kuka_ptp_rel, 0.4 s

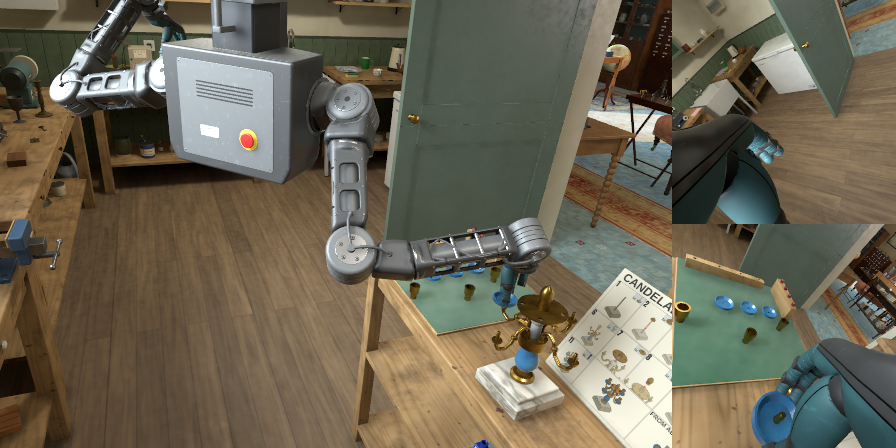R joints -45 14 76 107 78 -82 -61, 91 -649 203, -3 -3 -100, 100 6 -3, 48, tips 14 15 125, 24 77 125, 6 77 125, -10 43 56. L joints -35 69 84 124 90 -102 13, 325 501 572, 0 0 -100, -100 0 0, 96, tips 15 12 123, 21 -106 124, 4 -106 125, -13 -107 122. Torso joints 564. Base. Camera -964 -666 861, 81 36 -46, 43 -90 6

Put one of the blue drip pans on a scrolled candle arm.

R: GRIP(67.1)
R: SET_thumb({thumb_x -0.5, thumb_y -18.8, thumb_z 0.7})
R: SET_index({index_x 0.6, index_y 15.1, index_z 0.6})
R: SET_middle({middle_x 0.0, middle_y 14.0, middle_z 0.7})
R: SET_ring({ring_x 0.0, ring_y -2.2, ring_z 4.6})
